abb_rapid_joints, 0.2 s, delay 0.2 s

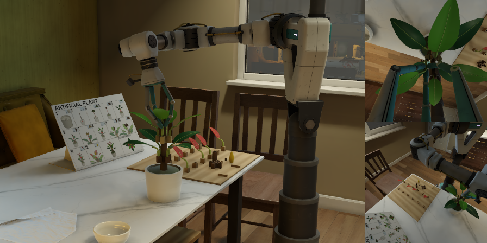R joints 84 36 -88 87 -82 90 8, 492 -69 279, -21 13 -97, -72 -69 6, 4, tips 0 -8 199, 8 4 198, -7 3 199. Torso joints 460. Base. Camera 656 1736 698, -13 -97 -22, -99 13 1
MoveAbsJ [83.7,35.6,-87.9,86.8,-81.6,89.8,7.8], vmax, fine, tool0;
g_MoveTo 3.5;
Set_thumb [0.0,-8.3,198.9];
Set_index [7.9,4.2,198.5];
Set_middle [-6.5,3.2,198.8];
Set_torso [460.0];
Set_base [0.0,0.0,0.0];

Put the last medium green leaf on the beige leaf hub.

MoveAbsJ [83.1,36.4,-88.0,87.3,-81.9,89.0,8.9], vmax, fine, tool0;
g_MoveTo 0.0;
Set_thumb [0.0,-2.7,197.6];
Set_index [0.3,-1.4,195.1];
Set_middle [-0.3,-1.3,195.9];
Set_base [0.0,0.1,0.0];
